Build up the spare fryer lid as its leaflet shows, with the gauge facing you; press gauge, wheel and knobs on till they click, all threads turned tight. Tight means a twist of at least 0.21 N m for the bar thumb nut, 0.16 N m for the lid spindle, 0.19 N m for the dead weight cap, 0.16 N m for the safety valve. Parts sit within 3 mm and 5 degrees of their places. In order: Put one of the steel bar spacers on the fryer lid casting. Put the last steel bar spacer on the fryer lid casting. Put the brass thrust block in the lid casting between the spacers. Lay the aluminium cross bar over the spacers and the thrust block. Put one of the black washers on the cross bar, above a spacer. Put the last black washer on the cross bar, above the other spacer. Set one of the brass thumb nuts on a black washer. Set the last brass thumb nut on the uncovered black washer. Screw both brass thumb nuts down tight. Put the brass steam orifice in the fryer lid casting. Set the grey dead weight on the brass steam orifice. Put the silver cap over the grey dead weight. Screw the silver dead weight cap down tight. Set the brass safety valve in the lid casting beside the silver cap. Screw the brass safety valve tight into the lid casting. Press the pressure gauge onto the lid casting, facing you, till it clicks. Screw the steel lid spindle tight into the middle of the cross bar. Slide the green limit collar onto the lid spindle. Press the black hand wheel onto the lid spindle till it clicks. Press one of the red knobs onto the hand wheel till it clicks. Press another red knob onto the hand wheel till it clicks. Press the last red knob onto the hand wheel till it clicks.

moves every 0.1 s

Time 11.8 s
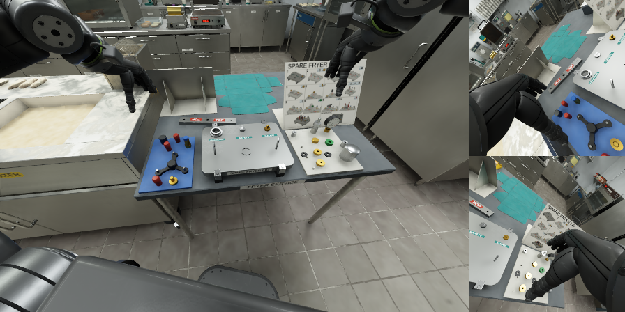C549 R562544342500600500517500598081t513490603i518589604m503590605r489590602l476588586e604505258 L441556343500600500483500402081t513510603i518411604m503410605r489410602l476412586e384530269

R501499499 L501499499
R500497499 L500497499
R500492498e500493501 L500492499e501492501
R500484498e500484501 L500484498e500484501
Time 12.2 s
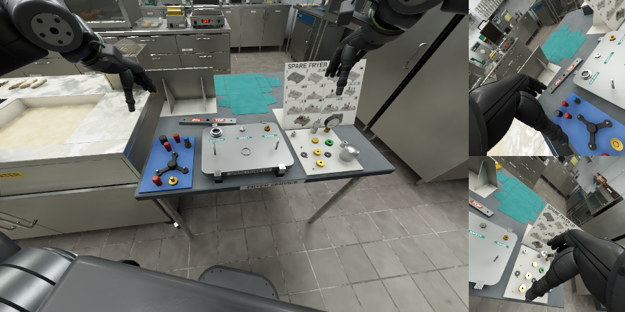C549 R562543342500600500517500598081t513490603i518589604m503590605r489590602l476588586e603506258 L441555343500600499483499402081t513510603i518411604m503410605r489410602l476412586e384530269

R501475498e500476501 L501475498e501475501
R501469498e499473501 L501468498e501471501
R501468499e499473501 L501468499e502470501
R500469499e499473501 L501469499e501471501
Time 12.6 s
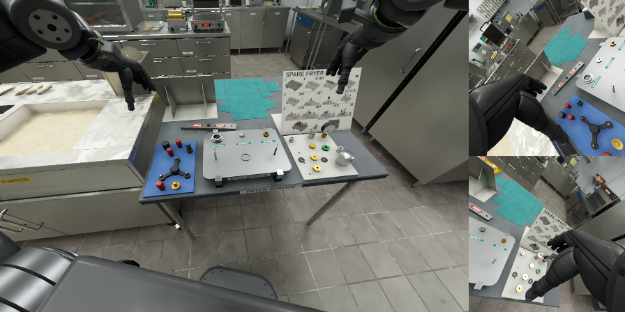C549 R562542342500600500517500598081t513490603i518589604m503590605r489590602l476588586e603506258 L441554343500600500483500402081t513510603i518411604m503410605r489410602l476412586e385530269

R501471499e499473501 L501471499e501472501
R501473499e499474501 L500472499e501473501
R501475499e500475501 L500475498e500474500
R500475499e500475501 L500475498e500474500
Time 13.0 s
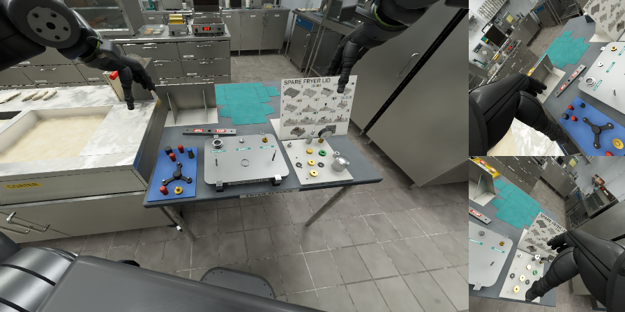C549 R562542342500600500517500598081t513490603i518589604m503590605r489590602l476588586e603506258 L441554343500600499483499402081t513510603i518411604m503410605r489410602l476412586e385530269

R500474498e500474501 L501474498e500473501
R501475498e500474501 L501474499e500473501
R501479498e501475501 L501479499e500475501
R501487499e501484501 L500487499
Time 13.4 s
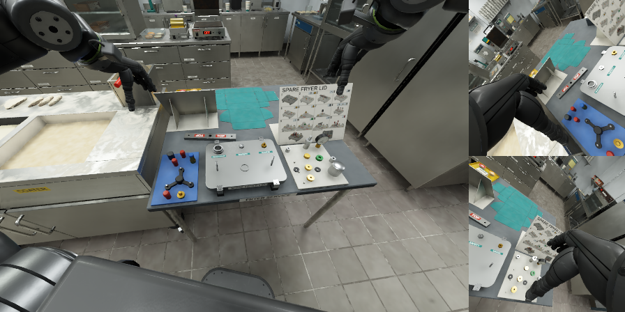C549 R562543342500600500517500598081t513490603i518589604m503590605r489590602l476588586e603506258 L441555343500600500483500402081t513510603i518411604m503410605r489410602l476412586e384530269

hold
hold
hold
hold
hold
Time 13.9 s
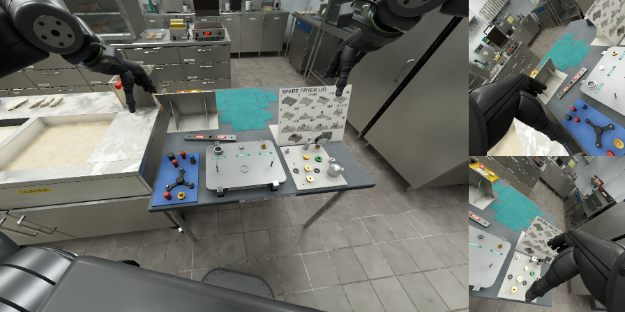C549 R562544342500600500517500598081t513490603i518589604m503590605r489590602l476588586e604505258 L441556343500600499483499402081t513510603i518411604m503410605r489410602l476412586e384530268

B501499502
L501499498 B507493509
B518484521
B529474534
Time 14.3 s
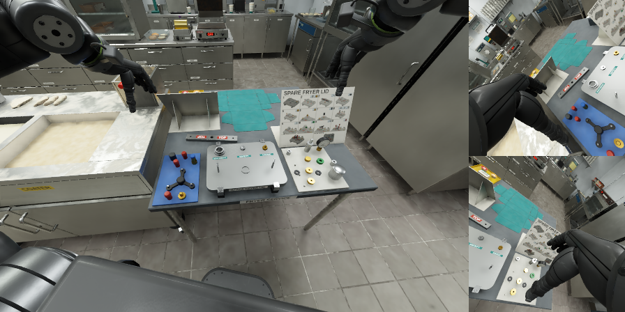C549 R562543343501600500517500598081t513490603i518589604m503590605r489590602l476588586e605506260 L442556344500600500483500402081t513510603i518411604m503410605r489410602l476412586e386530271

B538467544
B544462551
B547460554
B546461553
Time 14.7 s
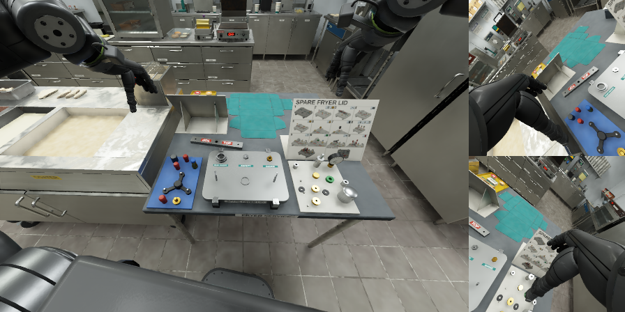C549 R562544343500600500517500598081t513490603i518589604m503590605r489590602l476588586e603506258 L441556343500600499483499402081t513510603i518411604m503410605r489410602l476412586e384529269

B542464549
R497498496 B535470541
B526477530
B514487517
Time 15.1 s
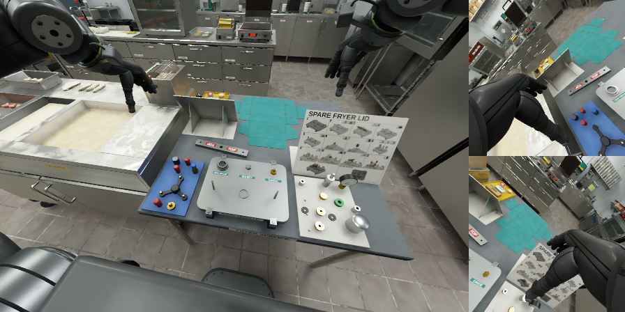C549 R562544342500600500517501598081t513490603i518589604m503590605r489590602l476588586e603505256 L441556342500600499483499402081t513510603i518411604m503410605r489410602l476412586e383530267

hold
hold
hold
hold
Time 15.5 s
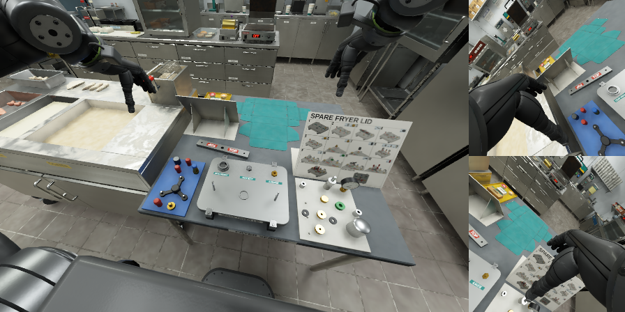C549 R562543341500600500517500598081t513490603i518589604m503590605r489590602l476588586e604505258 L441555342500600500483500402081t513510603i518411604m503410605r489410602l476412586e384530268

hold
hold
hold
hold
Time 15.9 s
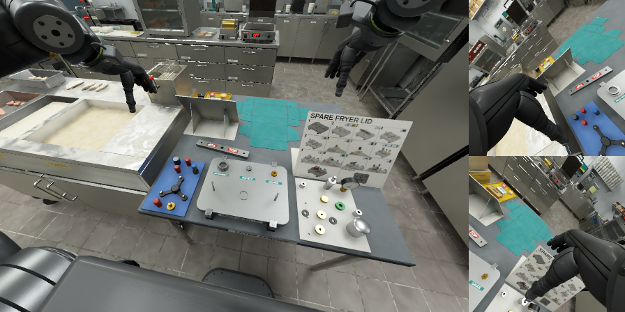C549 R562544342500600500517500598081t513490603i518589604m503590605r489590602l476588586e603505257 L441556343500600499483499402081t513510603i518411604m503410605r489410602l476412586e384530268

hold
hold
hold
hold
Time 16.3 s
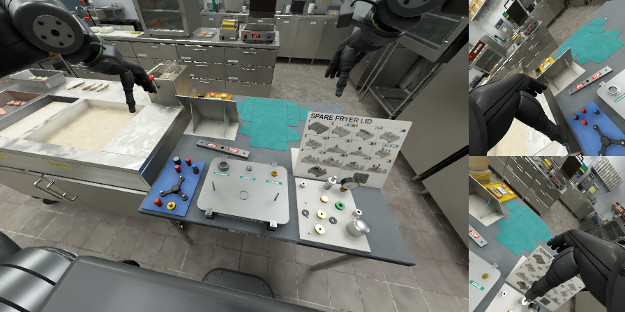C549 R562544342500600500517500598081t513490603i518589604m503590605r489590602l476588586e604505258 L441556343500600500483500402081t513510603i518411604m503410605r489410602l476412586e384530269

hold
Ri501500500r500493501l500499501
Rm501500500r500468497l501483506
Ri502500500m502500500r501447475l505456499
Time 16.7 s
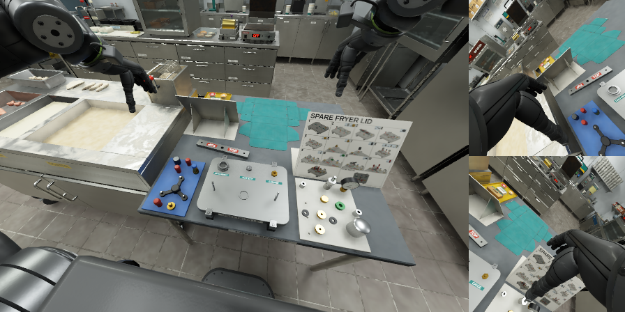C549 R562544342500600500517500598081t513490603i518589604m504590605r489579603l477584588e604505258 L441556343500600500483500402081t513510603i518411604m503410605r489410602l476412586e384530269

Rr502455458l506447476
Rr501477462l504465460
Rr501496479l501488468
Rr500499494l500500485
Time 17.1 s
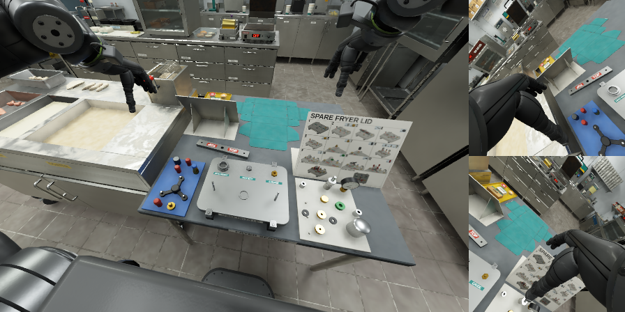C549 R562544342500600500517500598081t513490603i520589604m505590605r491534562l482531559e604505258 L441556343500600500483500402081t513510603i518411604m503410605r489410602l476412586e384530269

Rr500500498l501500498
Rr500500498l501500498
Li501500500r500507501l500501501
Lm501500500r500532497l501517506
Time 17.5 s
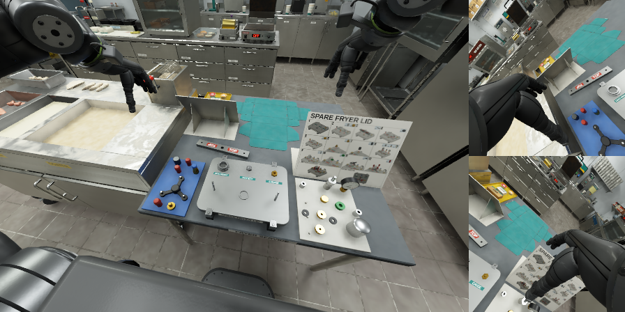C549 R562544342500600500517500598081t513489603i520589604m505590605r491533558l482532551e604505258 L441556343500600500483500402081t513510603i518411604m503410605r489415603l476413586e384530269

Rr500500498 Li502500500r501553476l505544499
Lm502500500r502546460l506553476
Lr501523459l504535460
Rl500501499 Lr501504476l501512468
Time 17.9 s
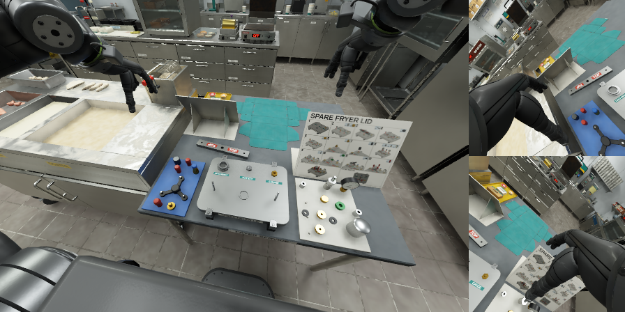C549 R562544342500600500517500598081t513489603i520589604m505590605r491533556l482532551e604505258 L441556343500600500483500402081t513511603i520411604m505410605r491467561l482469559e384530269

Lr500500493l500500485
Lr500500498l501500498
R502502498500498500500t500505501i500492501m500494500 Lr500500498l501500498
R504506497500496500500t500511501i500486501m500489500
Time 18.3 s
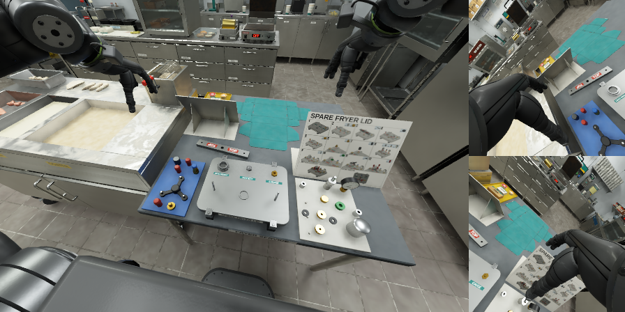C549 R562544342500600500517500599081t513490604i520587605m505588605r491533556l482533550e604506258 L441556343500600500483500402081t513511603i520411604m505410605r491466557l482468552e384530269

R507519496500492500500t500511501i500486501m500488500
R509538496500490500500t500512500i500489500m500488500
R511555495500488500500t500512500i500489500m500488500e522526499
R511563495500487501500t500512500i500490500m500488500e522528499 Ll500499499
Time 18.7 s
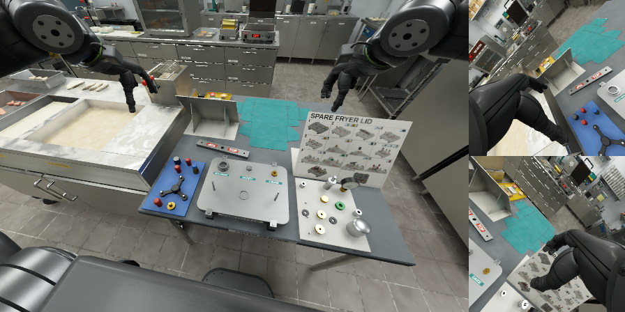C549 R565558341501600500504500600049t513507605i520568606m505571605r491533556l482533550e609512257 L441556343500600500483500402081t513511603i520411604m505410605r491466556l482468551e384530269

R511564494500486501500t500512500i500490500m500488500e520529499
R511564494500486501500t500509500i500495500m500495500e519532500
R511564494500487500500t500503500i500497500m500495500e520540502
R511564495501487500500t500503500
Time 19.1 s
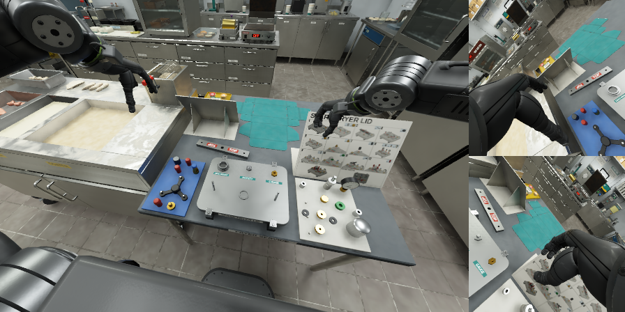C549 R569581340500600499487501599032t513517605i520561606m505562605r491533556l482533550e616522257 L441556343500600500483500402081t513511603i520411604m505410605r491466556l482467550e384530269

R510565495501487500500t500508499i500494499m500494499r500500499
R511565495500487500500t500501500i500499500m500499500e513540502
R511565495500487500500
R511564495500487500500t500497500
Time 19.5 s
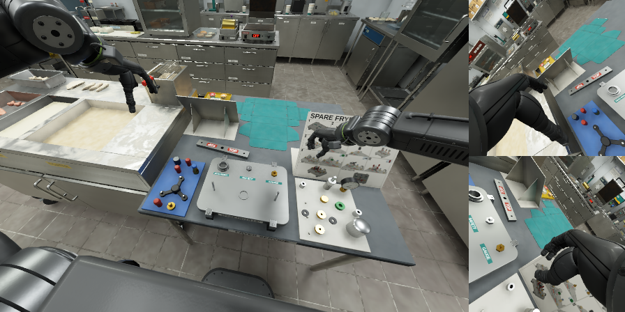C549 R572604339500600499472501596028t513519604i520559606m505560605r491533555l482533550e621537258 L441556343500600500483500402081t513511603i520411604m505410605r491466556l482467550e384530269

R511564495501487501500
R510564494501487501500e503537504
R511564494501487500500e500533506
R511564495500487500500e498533509
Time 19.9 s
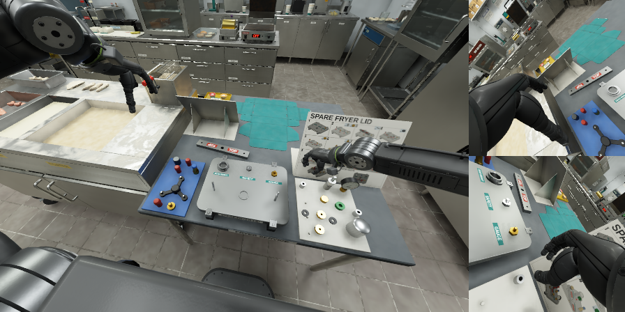C549 R576626337500600500457500590029t513518604i520560606m505560605r491533555l482533550e623548259 L441556343500600500483500402081t513511603i520411604m505410605r491466556l482467550e384529269

R510560496500488500500e495534509
R507552497500491500500
R505538497501495500500
R502520498
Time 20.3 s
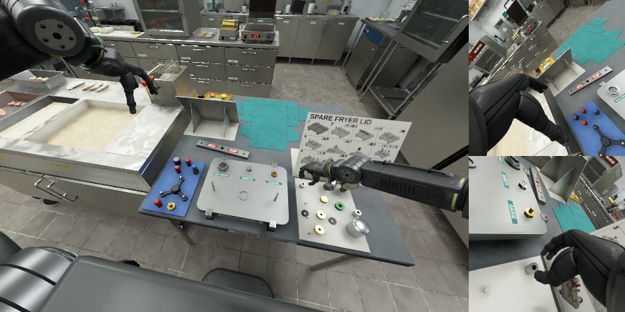C549 R578645336500600499447500585029t513518604i520560606m505560605r491533555l482533550e621560262 L441556343500600500483500402081t513511603i520411604m505410605r491466556l482467550e384530268

hold
hold
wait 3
R500499498
hold
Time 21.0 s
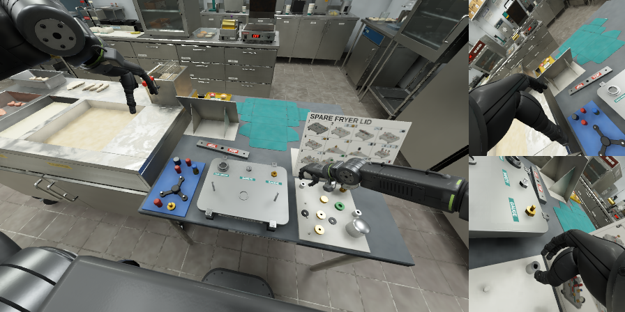C549 R578645336500600500448500585029t513518604i520560606m505560605r491533555l482533550e621561262 L441556343500600500483500402081t513511603i520411604m505410605r491466556l482467550e384530268

hold
hold
R499508499
R499517500
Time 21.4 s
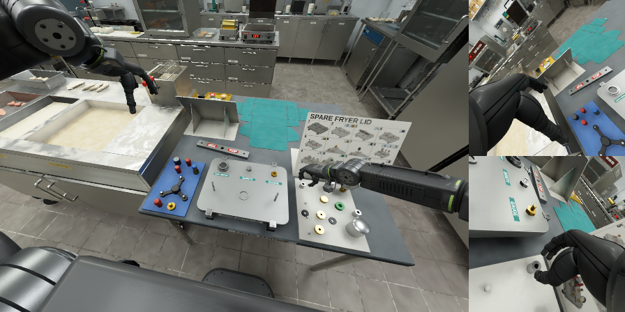C549 R578647336500600500448500585029t513518604i520560606m505560605r491533555l482533550e621561262 L441556343500600500483500402081t513511603i520411604m505410605r491466556l482467550e384530269

R499523500
R500522500
R500515499
hold
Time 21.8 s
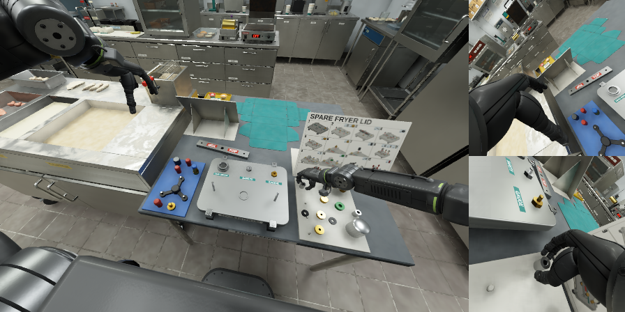C549 R578654336500600500448500585029t513518604i520560606m505560605r491533555l482533550e619565264 L441556343500600500483500402081t513511603i520411604m505410605r491466556l482467550e384530268

hold
R500500499
hold
Rt500503500i500496500m500497500
R500500500t500508500i500494500m500491500
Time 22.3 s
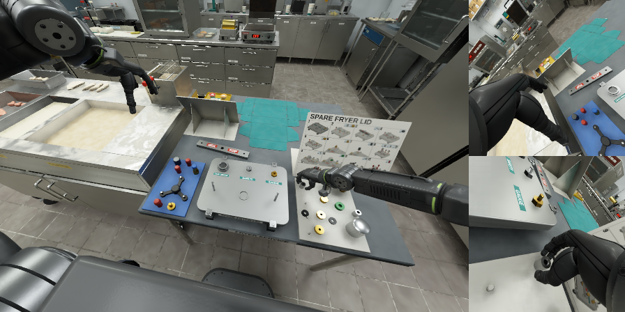C549 R578654336500600500448500585026t513520604i520558606m505558605r491533555l482533550e619565264 L441556343500600500483500402081t513511603i520411604m505410605r491466556l482467550e384530268

R500501500t500510500i500494500m500495500
Rt500504501i500494500m500494500
Rt500499500i500498499m500498499
Rt500505498i500497498m500496498
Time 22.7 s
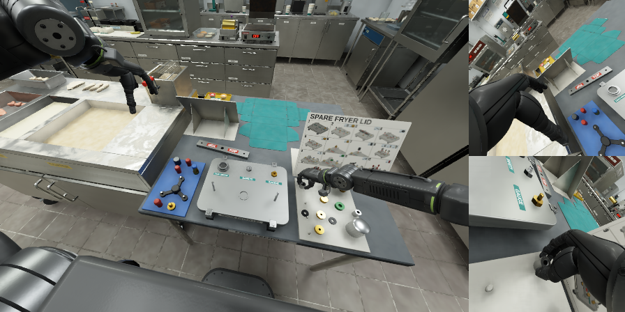C549 R578654337500600500448500585017t513523605i520553605m505553605r491533555l482533550e618566264 L441556343500600500483500402081t513511603i520411604m505410605r491466556l482467550e384530269

Rt501512496i499495498m500494497r500500498l500500498
Rt501515495i499494498m500494497
Rr500500497
Rm499493498l501500498
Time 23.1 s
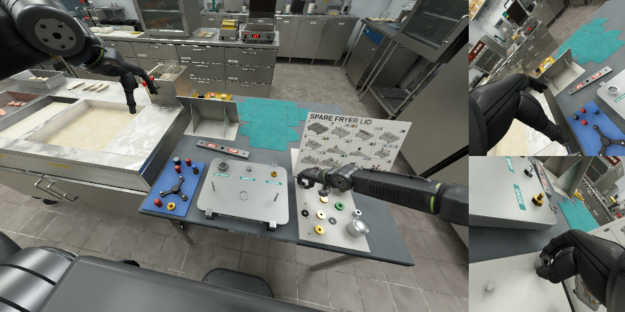C549 R578655337500600500448500585014t513526604i520552605m505553605r491533553l482533548e618566264 L441556343500600500483500402081t513511603i520411604m505410605r491466556l482467550e384530268

R499497499i499494498r500500498
R497486498m500492497r500500498l501501498
R493473498500499500500
R481465497500498500500r500500498l500500498
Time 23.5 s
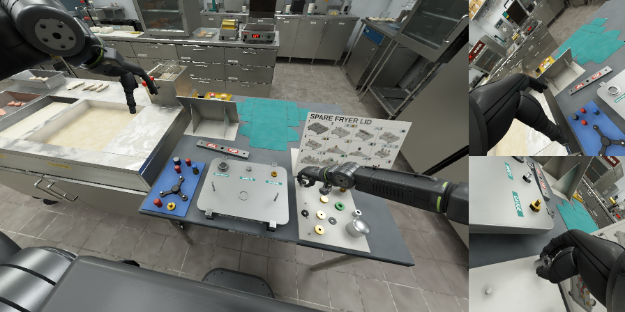C549 R577649336500600500447500585014t513526604i520552605m506553605r492533551l482534546e619564263 L441556343500600499483499402081t513511603i520411604m505410605r491466556l482467550e384530268

R467466496500496500500e499484505
R453472494500495500500i499494499r500501498l500500498
R444479493500495500500
R441482493500495500500
